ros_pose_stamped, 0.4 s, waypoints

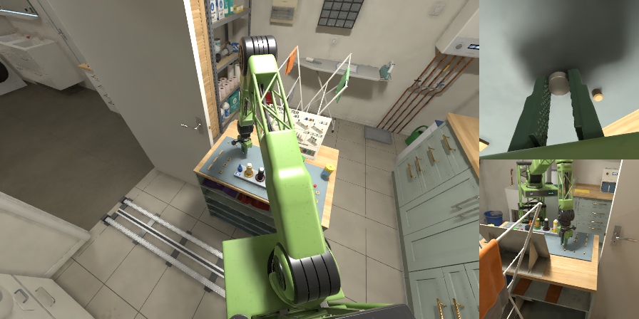R 825 36 858, 0 0 -100, 89 45 0, 22. Base. Head -8 50. Camera 16 184 1759, 64 -9 -77, -14 -99 0
pose: {position: {x: 0.8252, y: 0.0364, z: 0.8583}, orientation: {x: -0.523, y: -0.853, z: 0.001, w: 0.001}}
gripper: {position: 0.0221}
base: {forward: 0.0000, left: 0.0000, turn_left: 0.000}
head: {pan: -0.139, tilt: 0.872}

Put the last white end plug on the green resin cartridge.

pose: {position: {x: 0.8370, y: 0.0782, z: 0.9653}, orientation: {x: -0.523, y: -0.852, z: 0.001, w: 0.001}}
gripper: {position: 0.0000}
base: {forward: -0.0001, left: -0.0001, turn_left: 0.000}
head: {pan: -0.136, tilt: 0.872}
